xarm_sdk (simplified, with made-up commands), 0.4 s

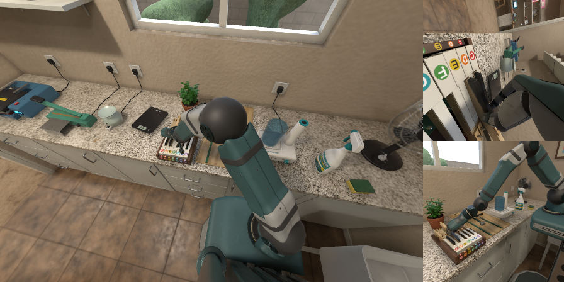R 466 496 92, 61 3 -79, 0 100 4, 0, tips 16 35 124, 16 56 125, 7 45 63. Base. Head 10 56. Camera 10 186 757, 55 10 -83, 17 -98 0
arm.set_servo_cartesian([465.7, 496.2, 91.7, 177.0, 37.4, 178.1])
arm.set_gripper_position(3)
arm.move_thumb(15.6, 35.2, 123.9)
arm.move_index(16.0, 56.4, 125.1)
arm.move_middle(6.6, 44.7, 62.9)
base.move(0.0, 0.0, 0.0)
head.move(10.0, 56.0)

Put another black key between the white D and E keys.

arm.set_servo_cartesian([465.1, 495.8, 76.6, 176.7, 38.5, 178.2])
arm.set_gripper_position(0)
arm.move_thumb(16.9, 42.3, 121.8)
arm.move_index(17.0, 49.5, 123.1)
arm.move_middle(6.6, 44.8, 62.9)
